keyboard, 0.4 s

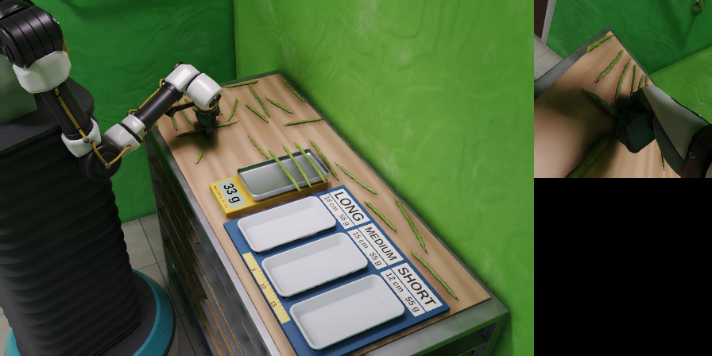R -170 959 1343, 19 98 8, -36 0 93, 0, tips 18 34 106, 19 55 107, 6 44 72, -10 40 64, -22 39 58. Base. Camera 966, 0 65 76, 100 0 0

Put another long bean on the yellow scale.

> a1 r27 index -1 0 0 middle 0 0 -3 ring 0 1 -2 little 0 1 -2
